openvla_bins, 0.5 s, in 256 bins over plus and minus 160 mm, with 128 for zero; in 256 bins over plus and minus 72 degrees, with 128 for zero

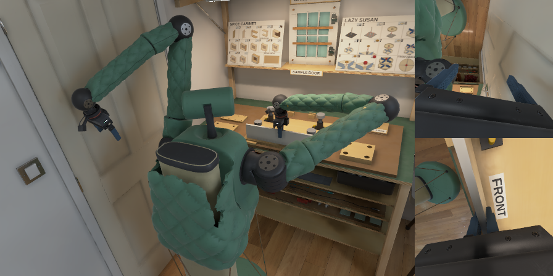R 427 -18 1654, 14 85 51, 54 -50 68, 12. L -434 -21 1252, 20 61 77, -82 -33 47, 110. Base. Camera 991, -14 -85 -51

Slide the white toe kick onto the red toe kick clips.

128 129 128 128 128 128 59 128 128 128 128 128 128 255 128 128 128
